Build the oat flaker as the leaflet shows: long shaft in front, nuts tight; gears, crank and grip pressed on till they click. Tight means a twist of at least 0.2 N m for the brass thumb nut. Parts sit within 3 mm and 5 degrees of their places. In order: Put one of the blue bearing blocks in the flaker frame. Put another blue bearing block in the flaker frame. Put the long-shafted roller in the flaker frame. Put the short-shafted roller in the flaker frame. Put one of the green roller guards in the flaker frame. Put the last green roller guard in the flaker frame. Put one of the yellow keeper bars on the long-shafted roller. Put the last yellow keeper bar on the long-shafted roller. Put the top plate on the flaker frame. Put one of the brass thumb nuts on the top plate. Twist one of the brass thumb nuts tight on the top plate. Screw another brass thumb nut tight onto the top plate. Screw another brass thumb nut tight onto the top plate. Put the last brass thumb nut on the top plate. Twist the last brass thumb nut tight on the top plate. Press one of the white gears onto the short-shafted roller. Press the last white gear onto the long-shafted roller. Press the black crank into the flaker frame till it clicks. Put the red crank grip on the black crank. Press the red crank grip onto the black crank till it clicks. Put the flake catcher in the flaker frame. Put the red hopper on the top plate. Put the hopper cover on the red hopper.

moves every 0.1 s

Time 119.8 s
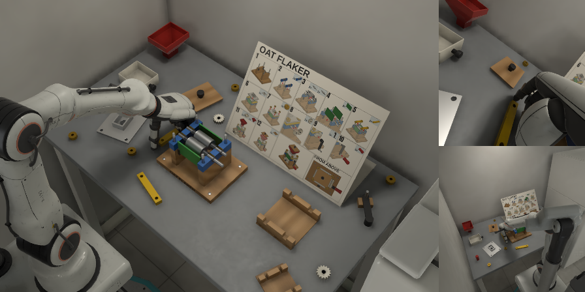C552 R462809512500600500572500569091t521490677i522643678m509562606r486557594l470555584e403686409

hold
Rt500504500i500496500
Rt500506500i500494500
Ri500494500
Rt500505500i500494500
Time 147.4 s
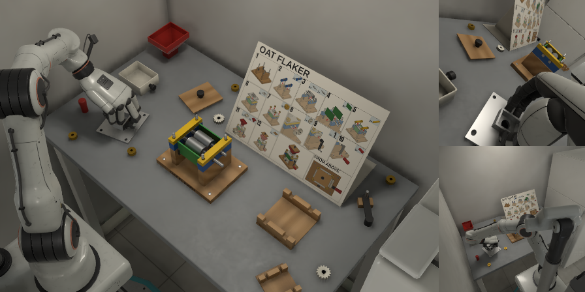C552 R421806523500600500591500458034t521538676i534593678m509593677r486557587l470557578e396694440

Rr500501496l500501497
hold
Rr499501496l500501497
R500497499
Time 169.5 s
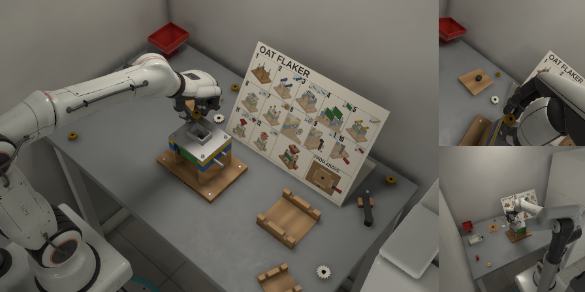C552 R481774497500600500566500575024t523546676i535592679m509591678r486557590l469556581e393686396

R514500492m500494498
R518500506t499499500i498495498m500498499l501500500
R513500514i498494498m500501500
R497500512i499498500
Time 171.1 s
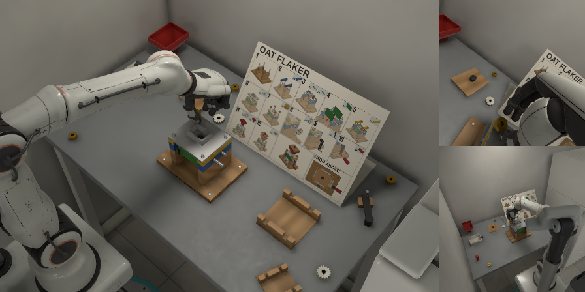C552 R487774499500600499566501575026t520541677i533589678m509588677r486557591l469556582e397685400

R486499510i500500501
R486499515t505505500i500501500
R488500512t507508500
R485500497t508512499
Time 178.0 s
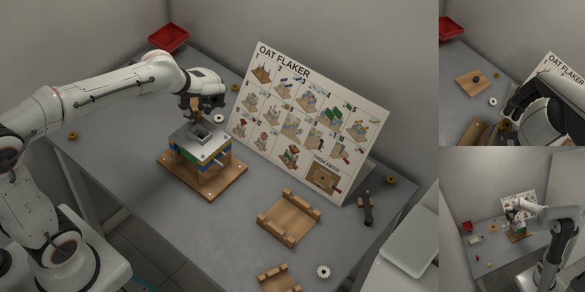C552 R483774500500600499566501575028t518540677i534589678m509589678r486557593l469556584e396685399

Rt507508499
hold
Rt506509498
Rt506510498
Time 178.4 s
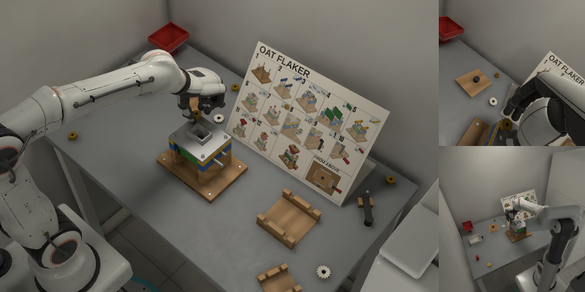C552 R483774500500600499566501575028t521540678i534589678m509589678r486557593l469556584e396685399

Rt505511497
hold
Rt504512497
R500499503
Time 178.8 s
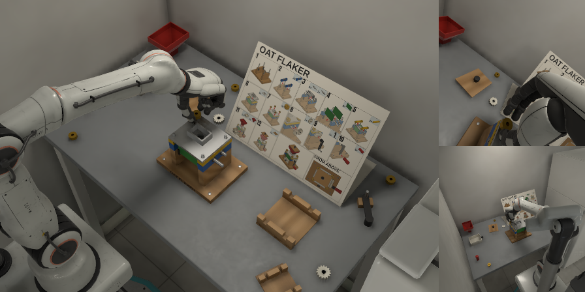C552 R483774500500600499566501575027t522540677i534589678m509589678r486557593l469556584e396685399

R498499510t504513497
R496499517
R490499506t504516497
R486499489t500516497
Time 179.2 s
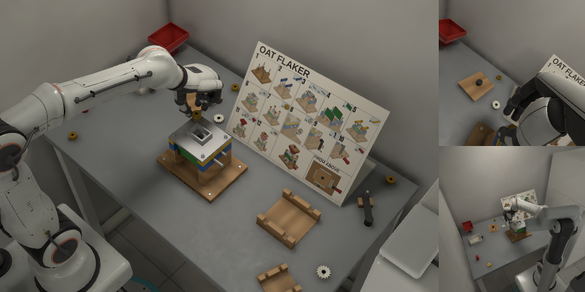C552 R481774504500600499566501575025t526543677i534589678m509589678r486557593l469556584e396685399

R493498481t498508498
R505499484t497497501
R511500486t496491502m500494499
R513500488t496490502m500493498
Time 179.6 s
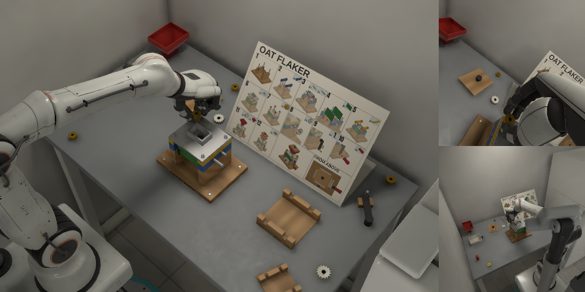C552 R481774497500600500566500575020t523550676i534592679m509591679r486557593l469556584e393686396

R517500499
R519501511i499494499m500500499
R506500513m500501500
R489499509i500499500
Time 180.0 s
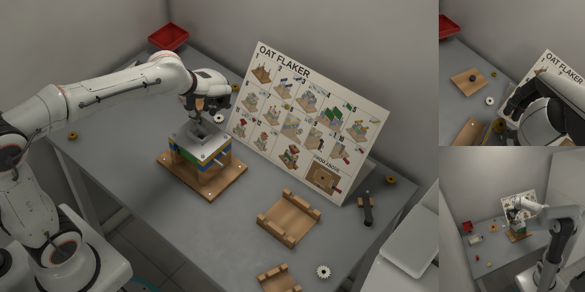C552 R487774500499600499566501575027t518540677i534589678m509588677r486557593l469556584e397685401

R484499512t503504500m500501501
R487499516t507505500i500501500
R486499505t509510499
R484499489t507514498
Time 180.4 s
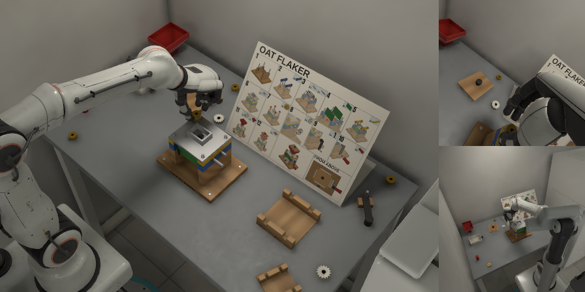C552 R480774503500600499566501575029t521539678i534589678m509589678r486557593l469556584e396685399

R493499482t504510498
R506499484t499501500
R512501486t497497500m499494498
R512501488m499493498
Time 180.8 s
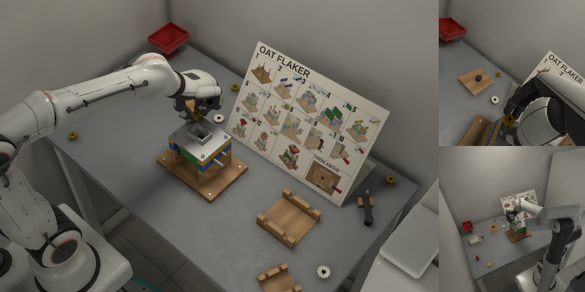C552 R481774497500600500566500575024t523547676i535592679m509591679r486557593l469556584e393686396

R516500499t499497500i499496499m500496498
R519500511m500500499
R506500513i499496499m500501500
R489500509t500501500i500499500
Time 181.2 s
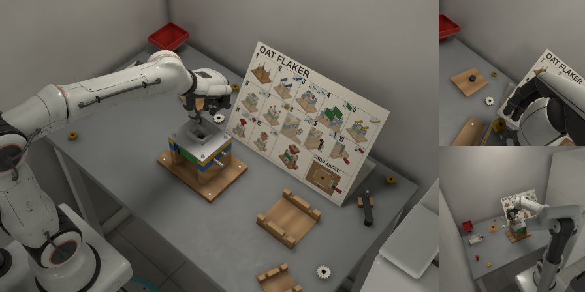C552 R487774500499600499566501575027t519541677i534588678m509588677r486557593l469556584e397685400

R484499512t503504500i500501500m500501501
R488499516t507505499i500501500
R486500506t508509499
R484499490t507513498
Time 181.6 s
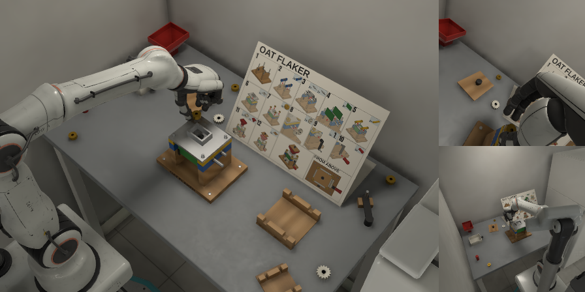C552 R481774503500600499566501575032t520536678i534589678m509589678r486557593l469556584e396685399

R493499482t504510498
R506499484t499501500l501500501
R512501486t497497500m500494497
R513500488t497496501m500494498
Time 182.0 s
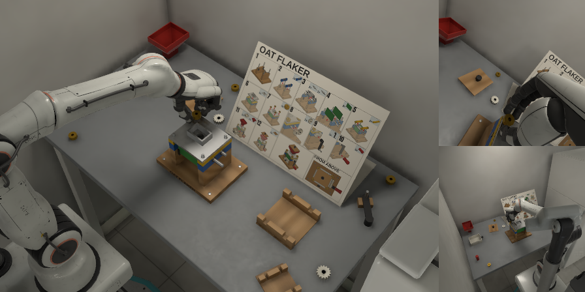C552 R481774497500600500566500575024t523546676i534593679m509591678r486557594l470556585e393686396

R516500499
R518500511i499494499m500499500
R505500514m500501500
R490499508
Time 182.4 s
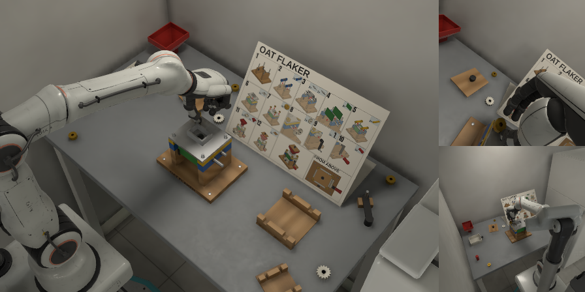C552 R487774499500600499566501575026t520541677i534589678m509588677r486558594l470556585e397685401

R485499501t504504499i500501500
R489500498t507504499i500501500
R494500498t508505499
Rt505505499
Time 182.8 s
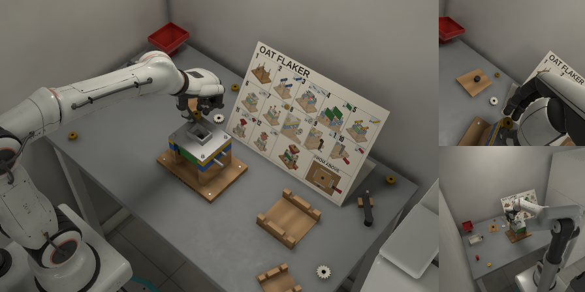C552 R482774500500600499566500575026t521542677i534589678m509589677r486558594l470556585e395685398

hold
hold
Rt499500500i500495500m500496500
Rt498499500
Ri500495500m500496500
